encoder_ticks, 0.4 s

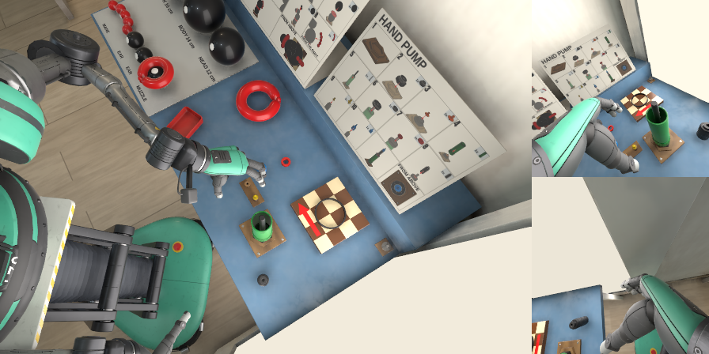R joints -36 -5 -18 139 -23 -72 107, 321 -114 941, 52 55 -65, 21 -82 -53, 96, tips 15 -12 123, 21 106 124, 4 106 125, -13 107 122, -28 104 102. L joints -10 52 -14 136 13 -73 74, 391 230 979, 15 -21 -97, -91 -41 -6, 89, tips 15 5 124, 24 -99 125, 6 -99 125, -10 -40 66, -21 -39 60. Torso joints 385. Camera 474 12 1759, -3 30 -95, 100 10 0
1643,1987,1845,3632,1788,1225,3261,96,15,-12,123,21,106,124,4,106,125,-13,107,122,-28,104,102,1932,2638,1888,3594,2193,1222,2888,89,15,5,124,24,-99,125,6,-99,125,-10,-40,66,-21,-39,60,385

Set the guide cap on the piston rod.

1643,1987,1843,3634,1786,1224,3261,96,15,-12,123,21,106,124,4,106,125,-13,107,122,-28,104,102,1720,2698,1963,3567,2111,1325,2941,89,15,5,124,24,-99,125,6,-99,125,-10,-41,66,-21,-39,59,385
